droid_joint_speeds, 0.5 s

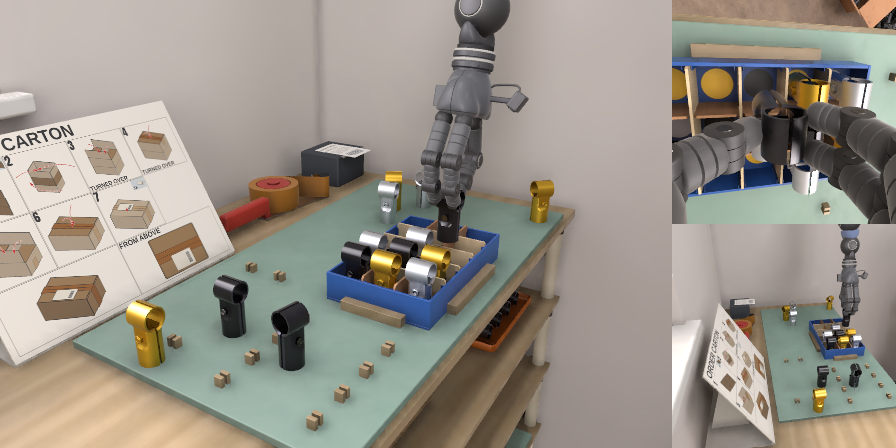R joints 12 130 -89 134 2 -3 84, 178 -694 168, 24 2 -97, 97 10 24, 28, tips 0 -26 176, 15 25 178, -15 25 178. Torso joints 876. Base. Camera 949 -264 470, -70 -60 -38, -65 76 -1

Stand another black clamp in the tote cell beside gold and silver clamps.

[0.00, -0.05, -0.02, 0.00, 0.01, -0.04, -0.02, 0.91, 0.000, 0.000, 0.000, 0.000, 0.000, 0.000, 0.000, 0.000, 0.000, 0.000, 0.000, 0.000, 0.000]
